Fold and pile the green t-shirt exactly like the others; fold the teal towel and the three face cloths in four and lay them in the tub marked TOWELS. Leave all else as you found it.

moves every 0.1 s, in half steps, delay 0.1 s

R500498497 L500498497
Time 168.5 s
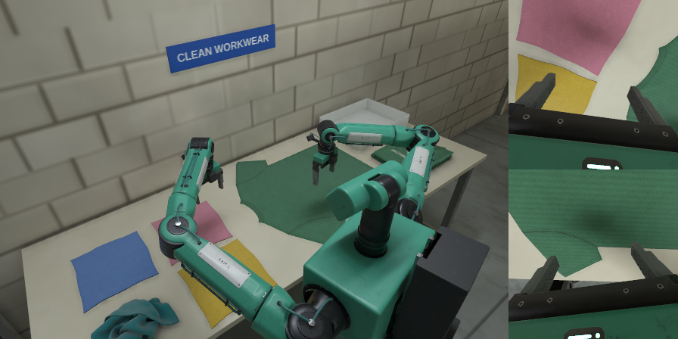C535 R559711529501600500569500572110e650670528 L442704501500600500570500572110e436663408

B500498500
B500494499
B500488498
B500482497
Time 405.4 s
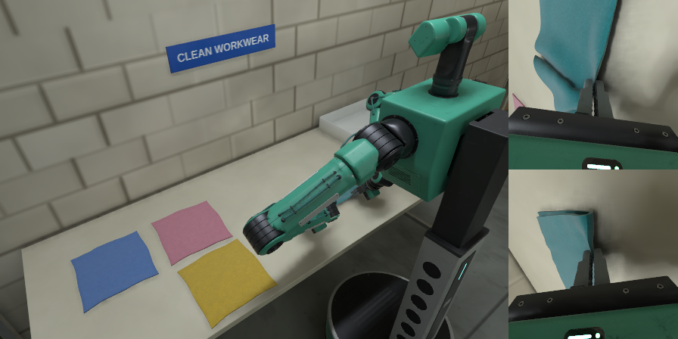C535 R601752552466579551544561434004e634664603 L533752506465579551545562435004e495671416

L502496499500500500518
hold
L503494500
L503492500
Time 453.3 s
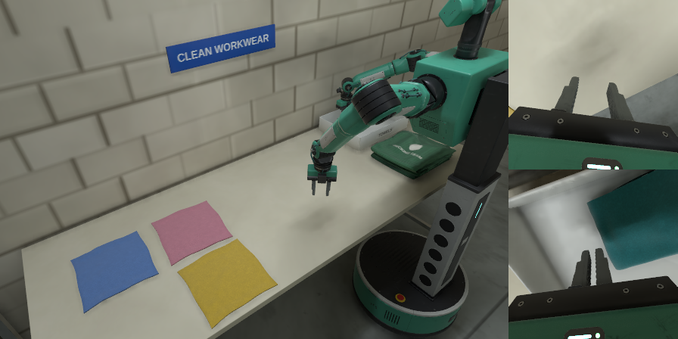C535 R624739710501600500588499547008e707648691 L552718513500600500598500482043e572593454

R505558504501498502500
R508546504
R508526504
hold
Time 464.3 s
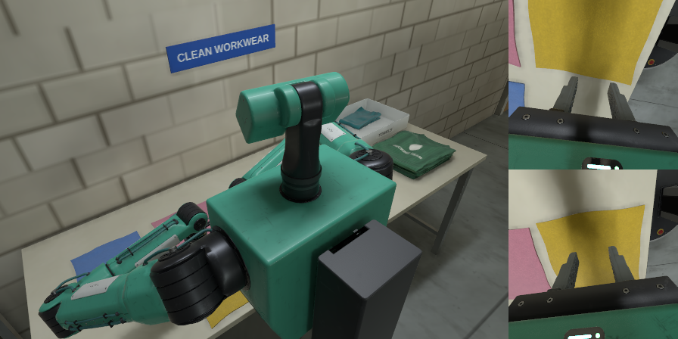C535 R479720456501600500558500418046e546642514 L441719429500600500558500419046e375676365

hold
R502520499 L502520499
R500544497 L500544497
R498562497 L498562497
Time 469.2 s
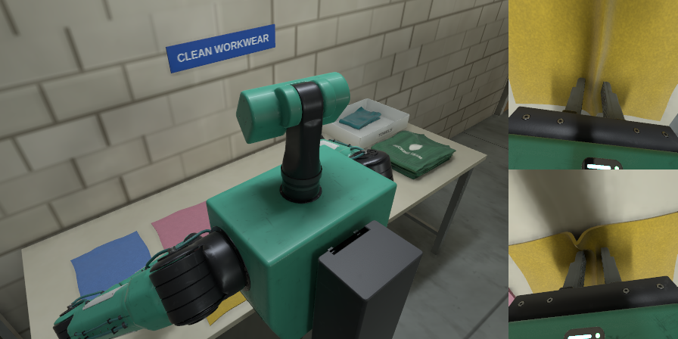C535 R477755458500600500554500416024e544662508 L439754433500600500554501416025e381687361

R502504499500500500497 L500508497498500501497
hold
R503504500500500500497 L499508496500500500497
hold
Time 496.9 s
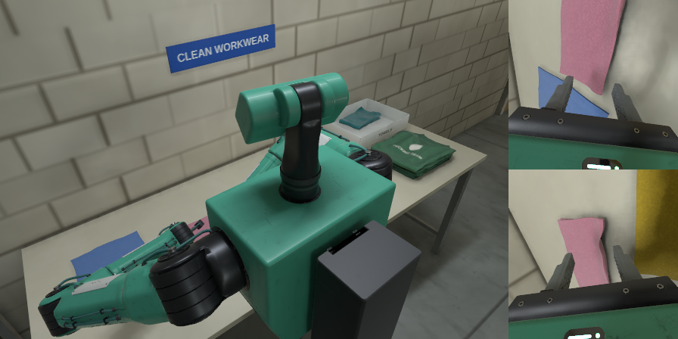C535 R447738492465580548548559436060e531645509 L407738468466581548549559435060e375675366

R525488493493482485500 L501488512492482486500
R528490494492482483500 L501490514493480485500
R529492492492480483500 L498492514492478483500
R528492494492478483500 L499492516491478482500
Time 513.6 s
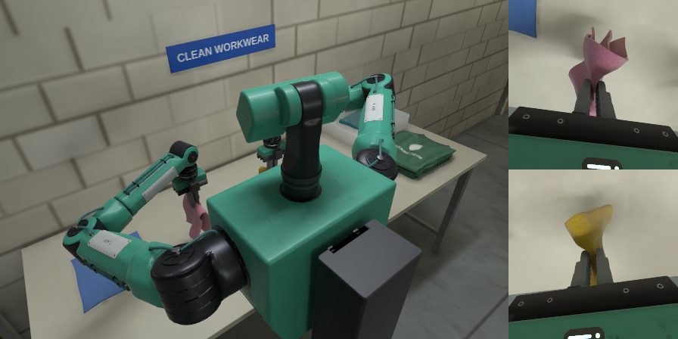C535 R506694519500600500582500557010e593610509 L433694476500600500582500557009e381655400

hold
R499498496500498500500
L499498496
hold
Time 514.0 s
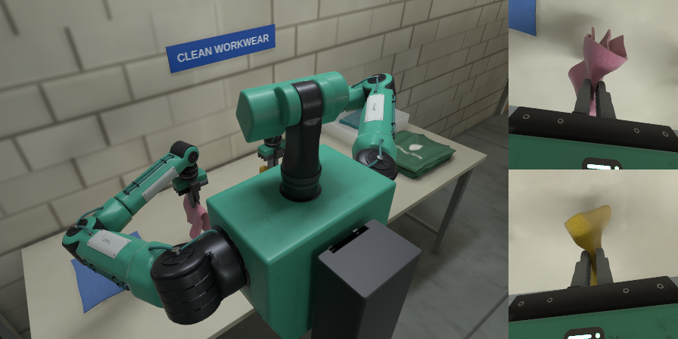C535 R506693519500600500582500557010e594610509 L433693476500600500582500557009e381655400

hold
L500498497
hold
hold
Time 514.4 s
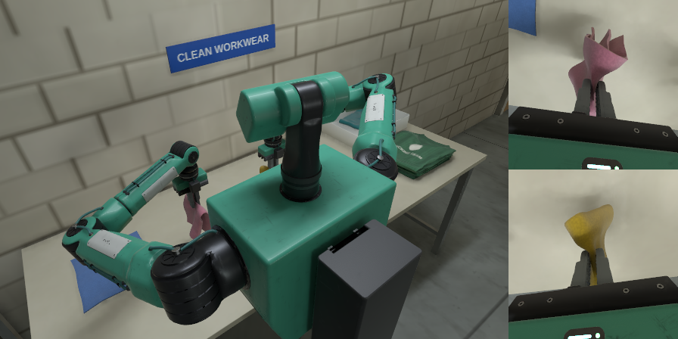C535 R506693519500600500582500557010e594610509 L433693476500600500582500557009e381655399

hold
hold
hold
B501497500
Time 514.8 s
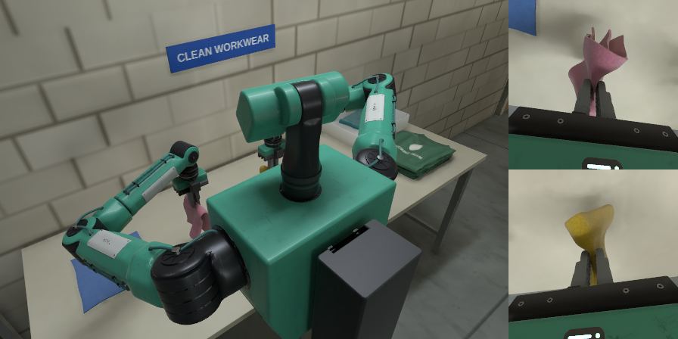C535 R506693519500600500582500557010e594610509 L433693476500600500582500557009e381655400

B501492500
B502487500
B503482500
B505477500
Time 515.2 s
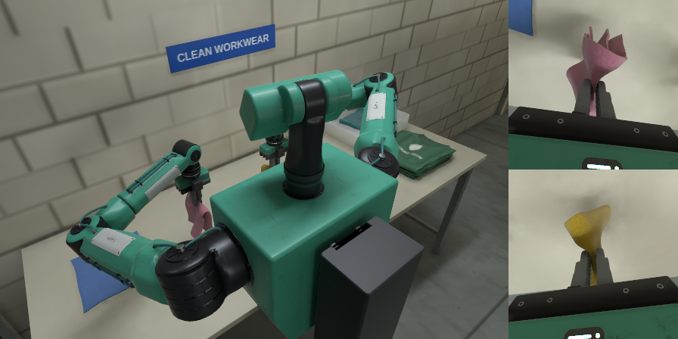C535 R509693522500600500582500557010e596610511 L436693478500600500582500557009e383655402

B505473500
B506469500
B507464500
B508460500
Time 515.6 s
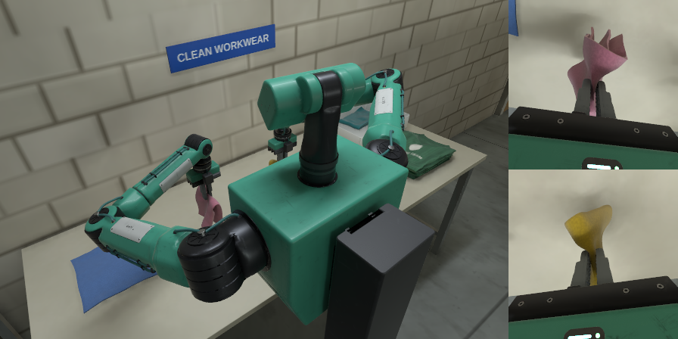C535 R518693531500600500582500557010e604610520 L444693487500600500582500557009e391655410

B508456500
B509452500
B510448500
B510445500
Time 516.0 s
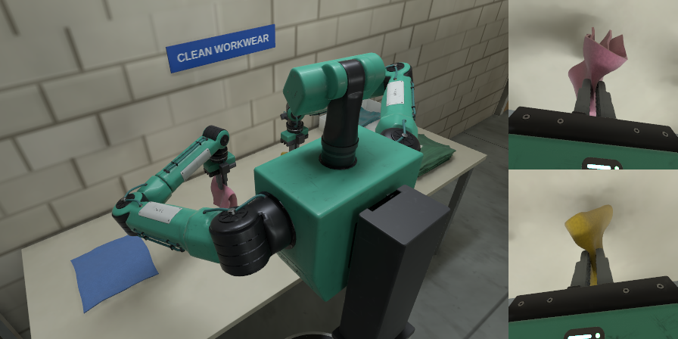C535 R532693545500600500582500557010e618610533 L458693502500600500582500557009e405655424

B511441500
B512439500
B512437500
B512434500
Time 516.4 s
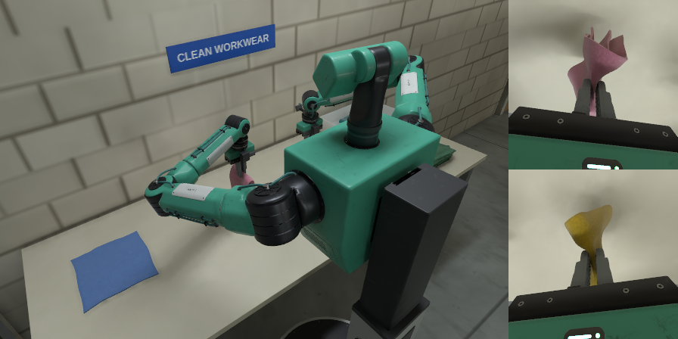C535 R550693564500600500582500557010e635610552 L476693520500600500582500557009e422655442

B513431500
B513429500
B513429500
B514428500
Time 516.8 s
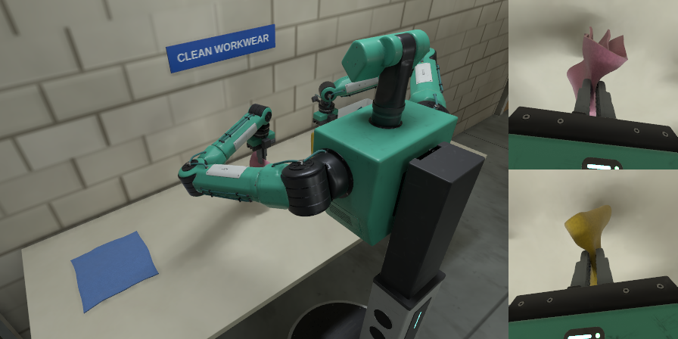C535 R571693586500600500582500557010e656610573 L498693542500600500582500557009e443655463

B514426500
B514425500
B514426500
B514426499
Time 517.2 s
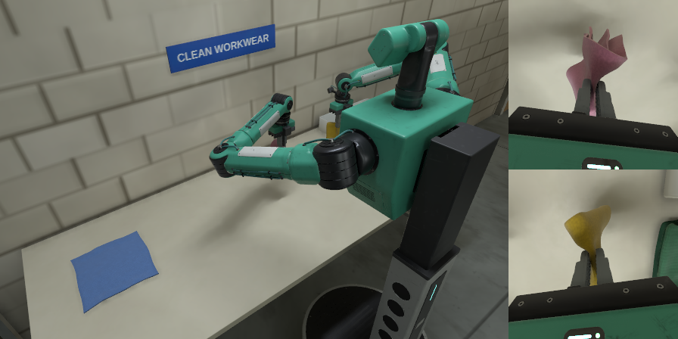C535 R593694609500600500582500557010e678610596 L520693566500600500582500557009e465655487

B514425500
B514426500
B513428500
B513429500
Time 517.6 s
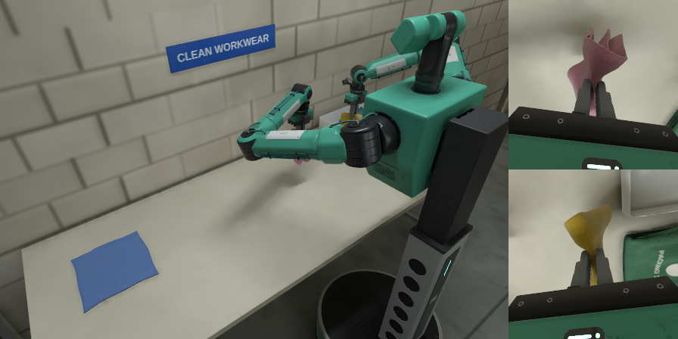C535 R616693632500600500582500557010e701610620 L543693589500600500582500557009e488655510

B513430500
B513432500
B512434500
B512437500
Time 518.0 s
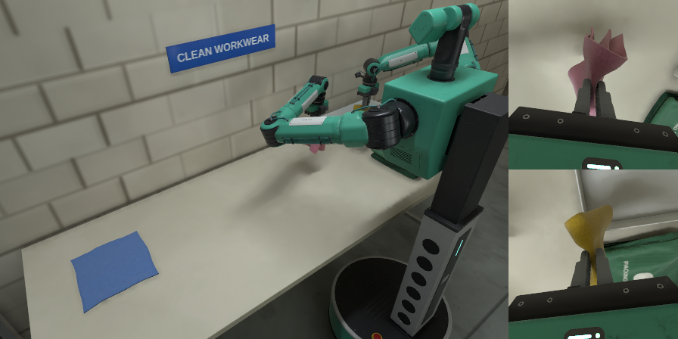C535 R637693654500600500582500557010e722610642 L564693611500600500582500557009e509655532

B511440500
B511443500
B510446500
B510450500
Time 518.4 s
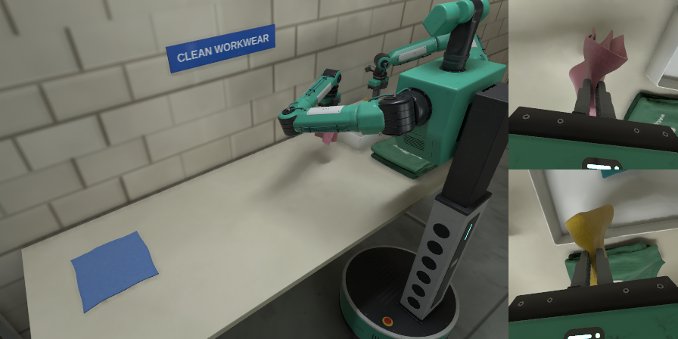C535 R655693673500600500582500557010e741610661 L582693629500600500582500557009e528655551

B509453500
B508457500
B507462500
B506466500
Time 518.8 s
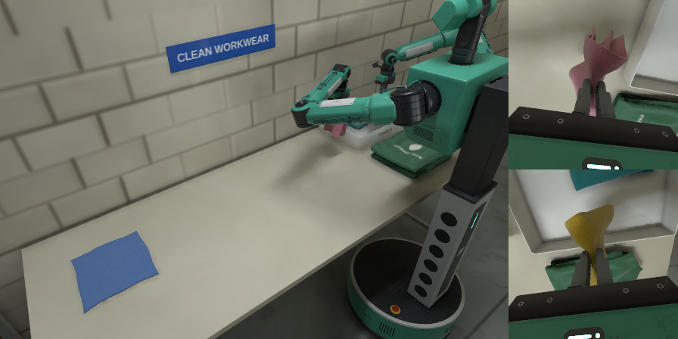C535 R669694687500600500582500557010e755610676 L596693644500600500582500557009e542655566

B506470500
B505475500
B504479500
B503484500
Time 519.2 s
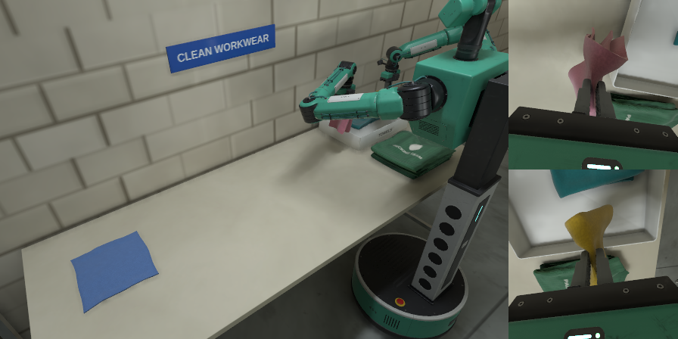C535 R678694696500600500582500557010e765610685 L605693653500600500582500557009e551655576

B502489500
B501493500
hold
hold
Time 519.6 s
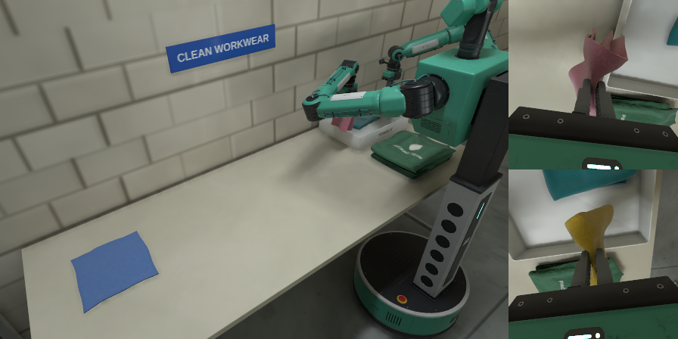C535 R681693699500600500582500557010e768610689 L608693656500600500582500557009e555655579

hold
hold
hold
hold
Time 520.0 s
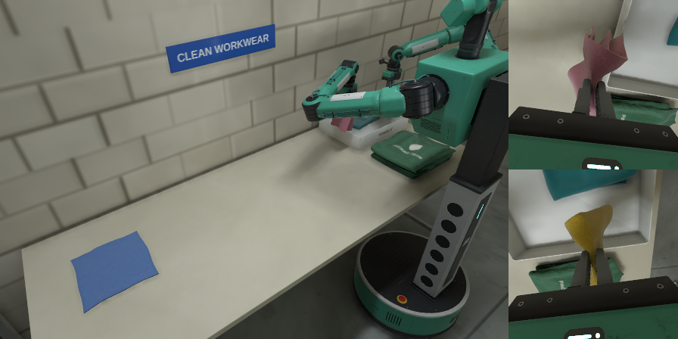C535 R681693699500600500582500557010e769610689 L608693656500600500582500557009e555655580

hold
hold
hold
hold
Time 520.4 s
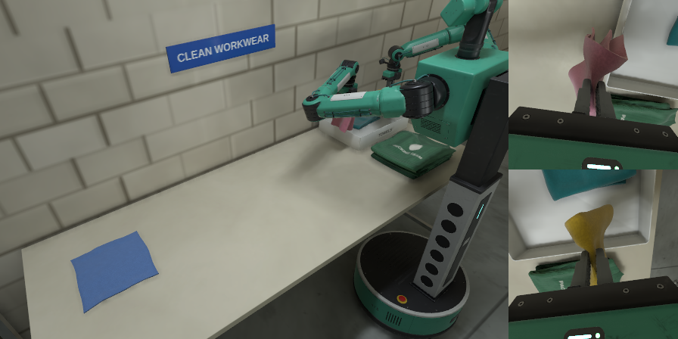C535 R681693699500600500582500557010e769610689 L608693656500600500582500557009e555655580

hold
hold
hold
hold
